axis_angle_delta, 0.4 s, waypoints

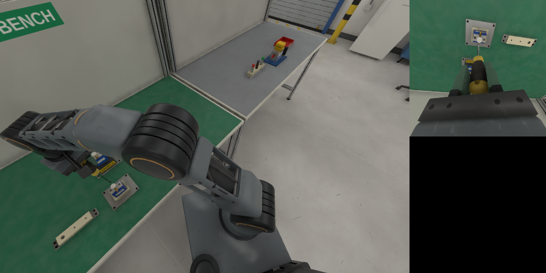R 308 468 268, 0 0 -100, -77 63 0, 31. Base. Camera 9 148 737, 55 -15 -82, -26 -97 0

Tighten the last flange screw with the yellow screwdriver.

position: 0.1 0.3 0.1; rotation: 0.00 0.01 1.00 45.7; gripper: 2.2
base: 0.0 0.0 0.0
